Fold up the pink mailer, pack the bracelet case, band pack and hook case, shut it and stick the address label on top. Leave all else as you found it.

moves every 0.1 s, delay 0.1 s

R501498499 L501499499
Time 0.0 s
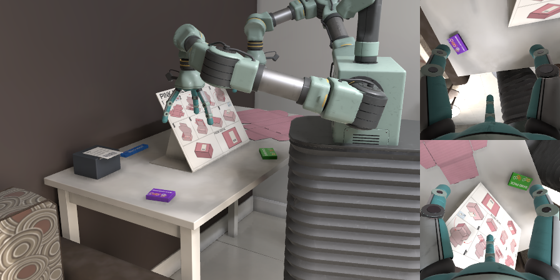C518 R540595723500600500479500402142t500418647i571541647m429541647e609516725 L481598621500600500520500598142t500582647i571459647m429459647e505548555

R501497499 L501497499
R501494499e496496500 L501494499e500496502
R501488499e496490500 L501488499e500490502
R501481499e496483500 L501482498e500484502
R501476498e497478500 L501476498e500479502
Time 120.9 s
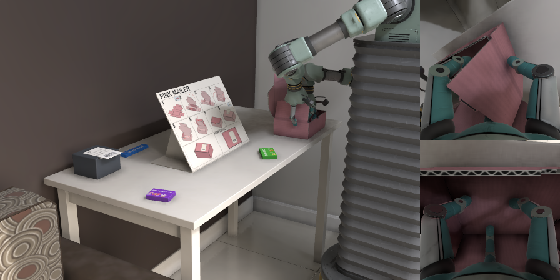C518 R604650783499600500413499450075t500454647i536526647m459524647e675591782 L591632752521591537455542421068t500544647i536479647m464479647e561560666

Ri506492501 L492473471505500497500t500484496i485509495m516509495
Rm505496500 L488467458509500495500t500483496i483510494m517510494
Rt500507500i507491501m505496500 L484466449513500493500t500488497i487507496m513507496
L483472444516501491500t500492499i494503499m506503499
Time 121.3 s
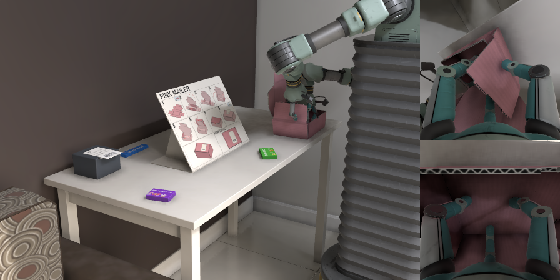C518 R604650783499600500413499451075t500455647i536526646m460524647e675591782 L589625744523588541456547423035t500529644i520488642m479488642e558555654

Ri507490502m506496500 L483481441518503491500t500506504i511494506m490494506
Ri507490501m505496500 L484495442519504492500e523489423
Ri506491501 L485511446518504494500e532505434
L486527458518501497500e538524451
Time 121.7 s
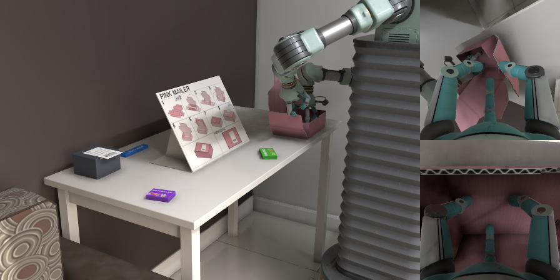C518 R604650783499600500413499451073t500455647i540522646m462522647e675591782 L583617725533576556460565435039t500529646i523487646m477487646e562548626

L487540478519496502500m498499500
Ri502495501 L490548499521492507500
Ri502495501m501499500 L499549515520495512500
L507542521516499515500
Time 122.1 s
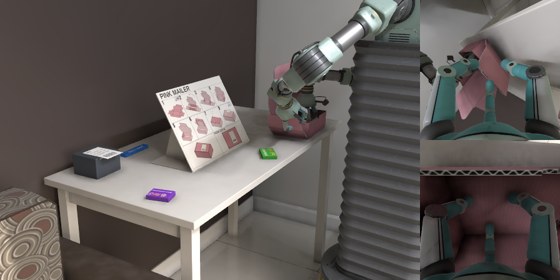C518 R604650783499600500413499450072t500456647i543518646m464521646e675591782 L578628715532561573462578451047t500532647i527485647m473484647e574558613

Ri500496501m499500500 L511526520510501515500
Ri499498502 L510511516504500514500
Ri498499502m498500501 L508501513501499512500
Rt500504500i497500502 L508497512500499511500
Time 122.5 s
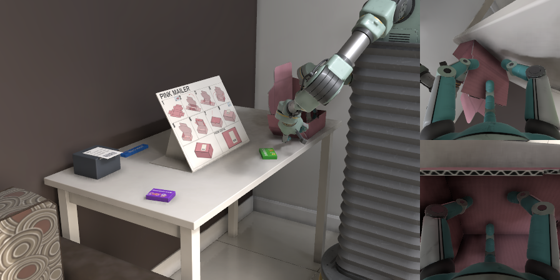C518 R605650783500600500413500450072t500457647i544516646m464521646e675591782 L580639721521554582450578462047t500532647i527485647m473484647e583572615

Ri496500502m498501501 L508497511500499511500e491495506
Ri496501502m497501501 L510495513500500511500e495499506
Ri495502502 L513492518499503513500e508512505
Rt500503499i494502502m496502501 L515490524497506516500e519524507
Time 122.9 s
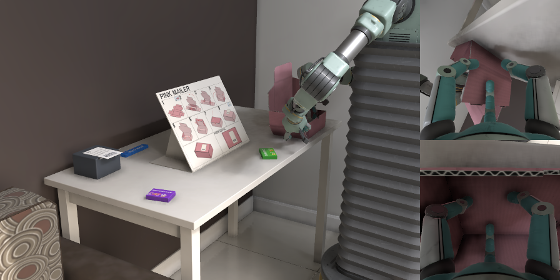C518 R605650783500600499414499450072t500457647i544517646m464521646e675591782 L582639725513556582441571461047t500532647i527485647m473484647e580570617

Ri493503502 L514489527495509519500e521528512
Rt500502500i493504502 L513490528495513519500
Ri493505502 L514491528495518517500
Rt500500501i493505502m496503502 L513494526495525517500
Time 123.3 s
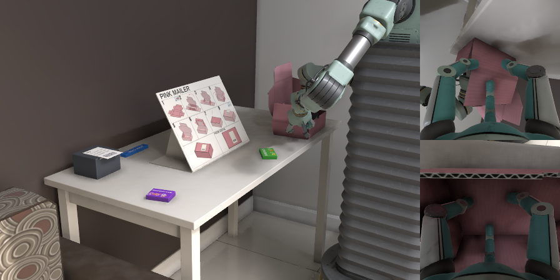C518 R605650783499600499414499449071t500458646i542517646m462521646e675591783 L587636733509561579425556465047t500532647i527485647m472485647e586578621

Ri492506502 L512497523494530517500
Rt500499501 L507500520491531515500m501498500
Rt500498501i491507502 L505502518486529512500
L504505518475524511500m500495501
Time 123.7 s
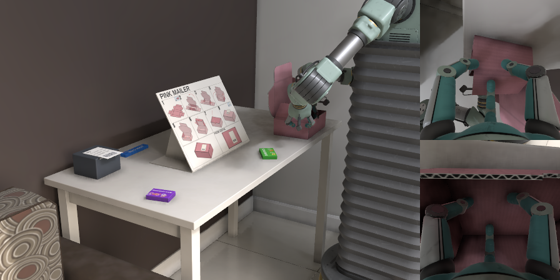C518 R605650783499600499414499449071t500458646i542517646m462521646e675591783 L591634741520569570408538489046t500532647i527484647m473487646e577575632

Rt500498501i491508502m496504502 L504508518466517515500
Rt500497501i490509502 L504507515463509520500m499495502
Rm496505501 L504506511465503524500i499499500
Rt500497501i490510501 L505504508469500526500
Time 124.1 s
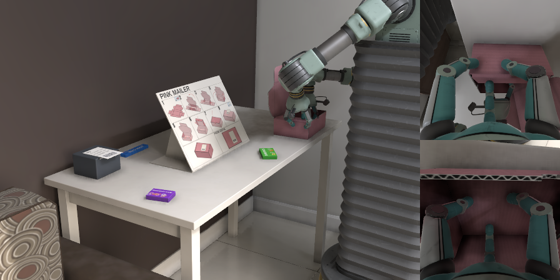C518 R605650783499600499414499449071t500458646i541518647m462521647e676591783 L592637745520590539402521502048t500532647i529485647m473483646e567569655

Rt500497501i489511501m496505501 L505505507473499526500
L506510504484498523500i498499500m500501501
Rt500496500i489511500 L506515501496498519500m501502500
L506518499505499517500m501503500
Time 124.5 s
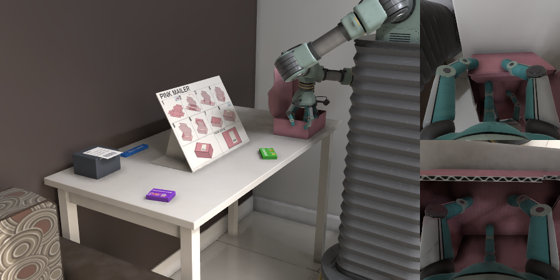C518 R605650783499600499414499449071t500457647i538522647m461522647e675591782 L593638746492599509400492499050t500532647i529485647m472481647e568567679

Ri493508500 L506516498507500514500t500498499i497498499
Rt500497501 L504511499505500510500m502502499
Ri496507501m496506502 Lm502502499
Ri499503501
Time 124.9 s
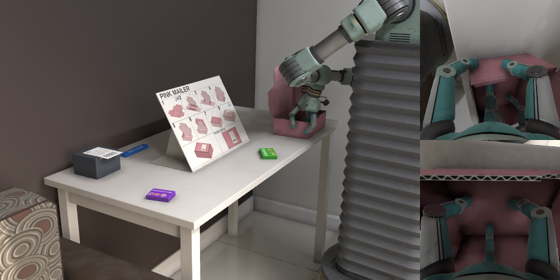C518 R605650783499600500414499449071t500456646i533528646m462521646e675591782 L594643746474595515403474498049t500533647i528485646m472484647e572572680

Ri500501502m495507502 Lt500498500
Ri502499502 Lt500497500m502501500
Ri503498502m495507501 Li497498500
Ri504497502m495508501 L502503500
Rt500497502i505496502m494508501 L502504499
Rt500498502i506496502
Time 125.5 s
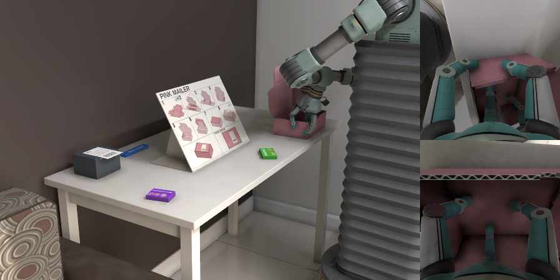C518 R605650783499600500413499450072t500455646i532529646m462522647e675591782 L593643746472595515404472498048t500532647i528484646m472484647e573572680

Ri507495502 L502505498
Ri508495502m496505501 L502505498t500498499
Rt500499501i509494502m497504501 L502505498500499499500
Rt500500501i510494502m498503501 L502505498i499498501
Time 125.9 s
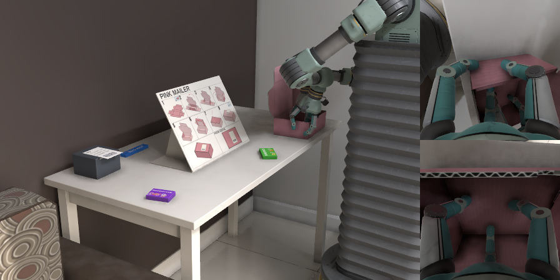C518 R604650783500600500413500451075t500454647i532528646m460525647e675591782 L593644745473595515404472498046t500531647i526484646m472485647e573573679

Ri510493502 L502505498m503500500
Ri510494502m499501501 L502505497
Rt500501500i509495502m500501501 L501505497t500501500m503499499
Ri509495502m500500501
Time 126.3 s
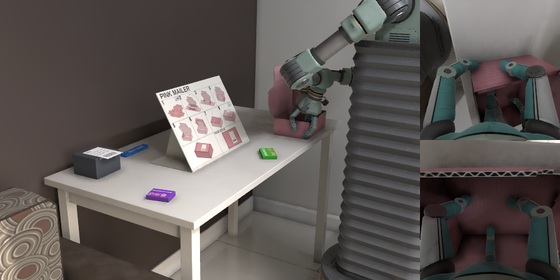C518 R604650783499600500413500451076t500454647i537525646m459525647e675591782 L594645745473595516404473498046t500530646i526483647m472485647e573573679

Rt500502500i508495502m501499501
Lt500501501i501501500m504499500
Rm502498500 L501500500
Rt500503500i503497501 L501499500
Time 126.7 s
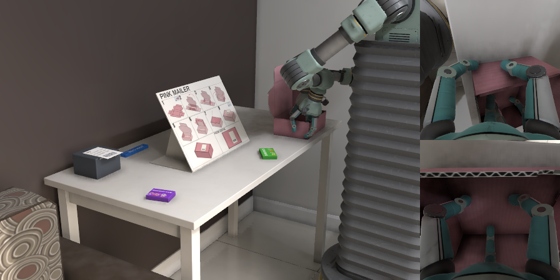C518 R604650783499600500413499451078t500454647i541522647m459525647e675591782 L594646745473595516404473497047t500531646i526483647m472485646e573574678

Rm503497500
Rt500503500i501498501m504496500 L500499500
Ri500498501 L500499500
Rt500504500i499499501m505495500
Ri498499501m505494500 Lm504500499
Ri497499501m506494500
Rt500505500m506493500
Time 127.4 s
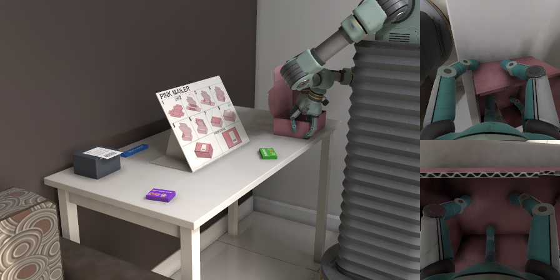C518 R604650783499600499413499450078t500454646i543521646m459525647e675591782 L594646744473595515404473497047t500531647i527484647m472484647e573573678

Ri496499501m506494500
Ri495499501
Ri494499501
hold
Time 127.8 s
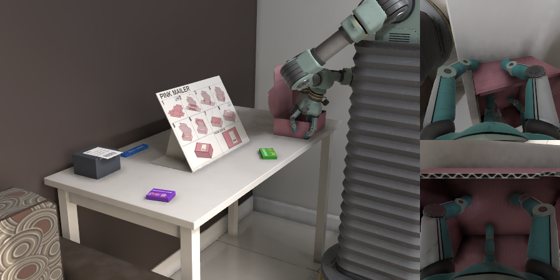C518 R605650783499600499413499450075t500455646i542522646m462521646e675591782 L594646744473595515404473497047t500531647i527484647m472484647e573573678

Rt500505501i493499502m504497501
Ri492499501
Rm503498501
Ri491498501 Lm504501498
Ri490498501m502499501
hold
Ri489498501 Lt500503499i503499499m502500499
Ri488498500m501500500 Lt500505500i505498500m498498500
Rt500504500 Lt500505500i505498500m498498500
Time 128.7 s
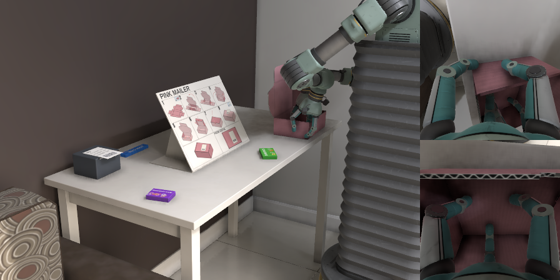C518 R605650783499600499414499450074t500456647i542523647m463520647e675591782 L594646744473595515404473497049t500533646i528483647m472483646e573573678

Ri487498499m501501500 Lm498498500
Rt500504499 Lm499498500
Ri486497500 L500502500m499499500
Ri489497500m500501501 L500505500
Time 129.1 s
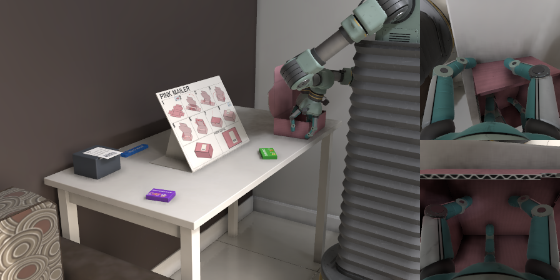C518 R605650783500600500414499450071t500456646i538523646m463521646e675591782 L594646744473595515404473497058t500537647i532482647m468481646e573573678

Rt500504500 L500508500
Rm500502501 L500509501
Ri495498501
Ri497498501m499502501
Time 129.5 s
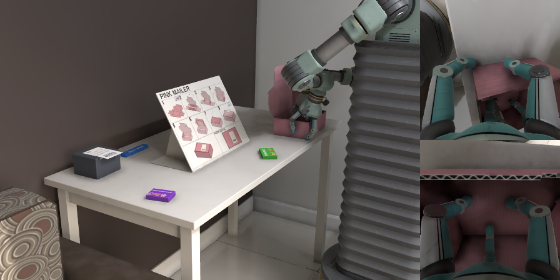C518 R605650783499600500413499450068t500456646i533521646m463521646e675591782 L594648744473595515404473497059t500537647i532482647m467481646e574574678

Ri498499502m499502502 L500501500
Rt500503501i500500502 Lm502501501
Ri502500502m498502502
Ri503501502m498503502 Lt500496500i497501500m500500501
Ri505501502 Lt500495500i495502500m499500500
Ri506501502m497503501 Lt500495500
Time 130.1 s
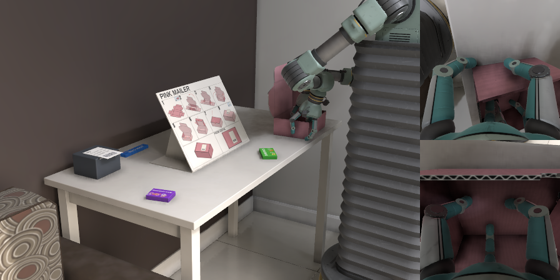C518 R605650783499600500413499450067t500456647i532520646m463521647e675591782 L594648744473595515404473497058t500536647i531482647m467481647e574575678

Ri507502502 Lt500495500i496502500
Ri509502502m496503501 Lt500495500i496503500
Ri510503502 Lt500495500i496503500
Ri511503502m495504501 Lt500495500i496502500
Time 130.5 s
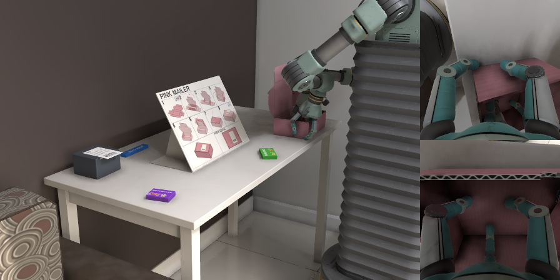C518 R605650783499600500413500450067t500456647i532521646m463522646e675591782 L594649744473595515404473497050t500529647i526485647m465480647e574575678

Rt500502500i512503502 Lt500495500i496502500
Ri514503502 Lt500495500i496502500
Ri515504503m494503502 Lt500501500i495502500
Rt500501501i516504503 Li495502500
